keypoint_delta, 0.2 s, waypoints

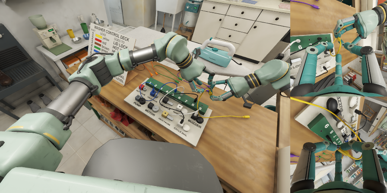R 320 452 364, -70 71 8, -70 -71 8, 12, tips 0 -14 132, 14 7 132, -11 6 133. L 260 378 370, 69 72 -8, 71 -70 -8, 33, tips 0 25 147, 21 -12 147, -21 -12 147. Base. Camera 1407, 0 78 63, 100 0 0

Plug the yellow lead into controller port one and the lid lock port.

R500500500492492501509508499t500501500i493498496m506499497 L543485497484524500468518502t500501500i500500500m499500500 B500500500
